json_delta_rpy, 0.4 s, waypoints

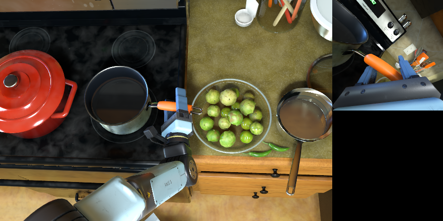R 376 -563 150, 77 -63 -12, -26 -48 84, 60. Camera 21 -343 1091, 34 -17 -92, -66 -74 -10

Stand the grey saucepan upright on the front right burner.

{"arm": {"position": {"x": 0.0, "y": 1.2, "z": -8.3}, "rotation": {"roll": 2.9, "pitch": -4.6, "yaw": 1.0}, "grip": 0.22}}
